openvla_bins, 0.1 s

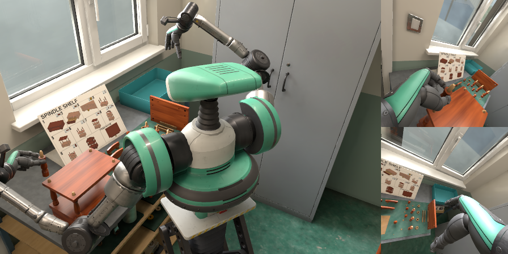R -76 -334 1433, -3 82 56, -50 -50 70, 96, tips 15 -12 123, 21 106 124, 4 106 125, -13 107 122, -28 104 102. L -548 119 1181, 65 10 75, 65 45 -62, 5, tips 15 -33 124, 17 -64 126, 6 -43 67, -9 -40 59, -21 -39 53. Base. Camera 1112, 3 -82 -57

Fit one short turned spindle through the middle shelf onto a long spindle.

128 128 128 128 128 128 255 128 128 128 128 128 128 128 128 128 128 128 128 128 128 128 128 128 128 128 128 128 0 128 128 128 128 128 128 128 128 128 128 128 128 128 128 128 128 128 128
